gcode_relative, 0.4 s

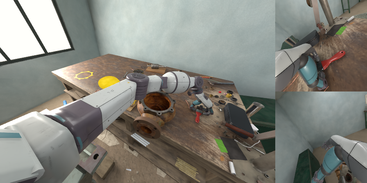R 670 -525 540, 81 -26 -52, -30 -95 0, 119, tips 21 -14 152, 30 130 154, 6 130 155. L 865 -109 0, 0 1 -100, 5 100 1, 28, tips 24 -24 133, 25 -92 135, 8 -54 93. Base. Head 32 38. Camera 213 46 570, 67 42 -61, 53 -85 0

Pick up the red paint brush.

T2 G91 G1 X-0.1 Y-0.1 Z0.8 A0.0 B0.0 C0.0 S19.9
T2 M100 (thumb) 0.3 -6.0 0.1
T2 M100 (index) 0.8 7.4 -0.5
